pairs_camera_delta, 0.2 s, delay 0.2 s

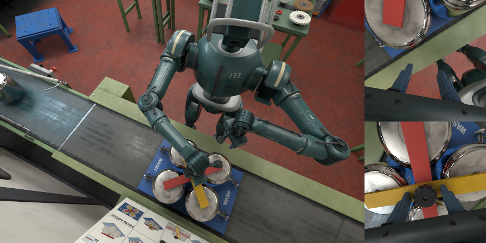R 48 225 763, -1 44 90, 38 83 -41, 60. L 213 88 815, -2 44 90, -34 -85 41, 50. Base. Camera 965, 1 -44 -90

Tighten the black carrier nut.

R: position x=+0 y=-19 z=-30 rotation rx=+0.1 ry=-0.4 rz=-0.8 | base forward=+0 left=+0 turn_left=+0.0
